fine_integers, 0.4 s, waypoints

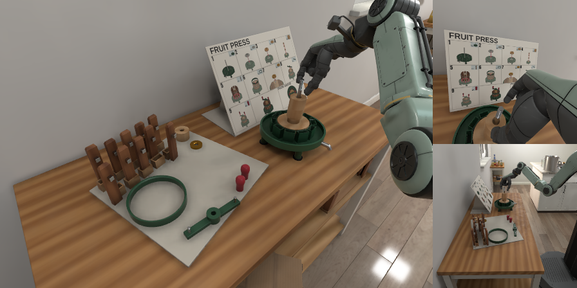R 577 -400 213, 22 27 -94, 78 -63 1, 37, tips 20 17 149, 20 94 150, 8 52 89, -13 49 79. Base. Camera 231 245 518, 60 -51 -61, -66 -75 -1
57719,-39969,21333,-26671,-12768,-4820,3695,1952,1735,14854,1991,9446,15004,823,5234,8898,-1329,4865,7928,0,0,0

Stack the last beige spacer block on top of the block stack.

61627,-35894,22907,-26400,-13014,-4865,3885,1949,1535,14854,1991,9746,15004,824,5318,8824,-1329,4888,7928,-8,0,4
